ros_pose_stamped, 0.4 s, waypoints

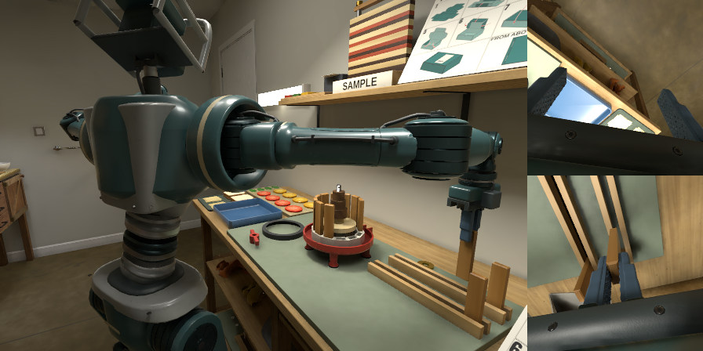R 412 -601 186, 0 0 -100, 85 -52 0, 11. L 302 358 353, 0 0 -100, 0 100 0, 110. Base. Camera -351 -561 461, 80 56 -20, 57 -82 -2
right_pose: {position: {x: 0.4125, y: -0.6013, z: 0.1856}, orientation: {x: 0.872, y: 0.490, z: 0.000, w: 0.001}}
right_gripper: {position: 0.0110}
left_pose: {position: {x: 0.3018, y: 0.3584, z: 0.3534}, orientation: {x: -0.001, y: 1.000, z: -0.001, w: 0.000}}
left_gripper: {position: 0.1100}
base: {forward: 0.0000, left: 0.0000, turn_left: 0.000}

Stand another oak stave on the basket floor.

right_pose: {position: {x: 0.4387, y: -0.5049, z: 0.2242}, orientation: {x: 0.949, y: 0.314, z: 0.000, w: 0.002}}
right_gripper: {position: 0.0000}
left_pose: {position: {x: 0.3018, y: 0.3587, z: 0.3533}, orientation: {x: -0.001, y: 1.000, z: -0.001, w: 0.000}}
base: {forward: 0.0000, left: 0.0001, turn_left: 0.000}
